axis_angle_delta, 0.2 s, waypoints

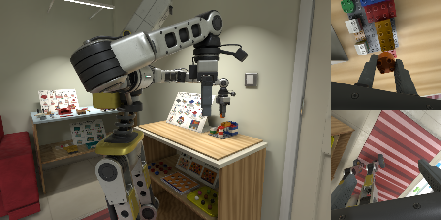R 349 -330 351, 0 0 -100, 0 -100 0, 110. L 498 449 169, -1 -1 -100, 32 -95 1, 30. Base. Camera 322 -863 442, -15 97 -18, 99 15 -2

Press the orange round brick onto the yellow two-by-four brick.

right position: 0.0 0.0 0.0; rotation: 0.37 0.92 -0.15 0.1
left position: 2.5 1.6 -2.0; rotation: 0.12 -0.12 -0.98 4.1; gripper: 0.0
base: 0.0 0.0 0.0
